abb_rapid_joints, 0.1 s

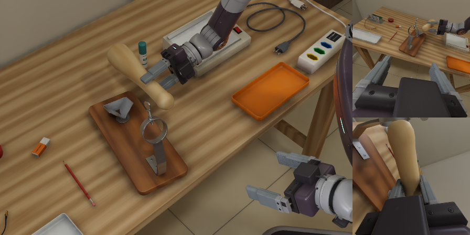R joints 14 49 59 51 -64 -65 -55, 595 -139 176, 70 66 -27, 38 -3 93, 40. L joints 58 6 56 132 -87 -64 -13, 303 197 291, 73 -52 -44, -56 -83 3, 94. Torso joints 854. Camera 416 762 1083, 8 -66 -75, -99 -11 -1
T_ROB_R: MoveAbsJ [14.5,49.5,58.9,50.9,-64.4,-64.5,-54.6], vmax, fine, tool0;
T_ROB_R: g_MoveTo 39.7;
T_ROB_L: MoveAbsJ [57.9,5.7,55.6,131.6,-86.6,-63.9,-12.8], vmax, fine, tool0;
T_ROB_L: g_MoveTo 94.0;
Set_torso [854.3];

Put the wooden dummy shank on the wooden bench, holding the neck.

T_ROB_R: MoveAbsJ [18.0,43.3,64.7,56.8,-64.8,-67.6,-59.4], vmax, fine, tool0;
T_ROB_R: g_MoveTo 29.6;
T_ROB_L: MoveAbsJ [58.0,5.7,55.6,131.6,-86.7,-63.9,-12.8], vmax, fine, tool0;
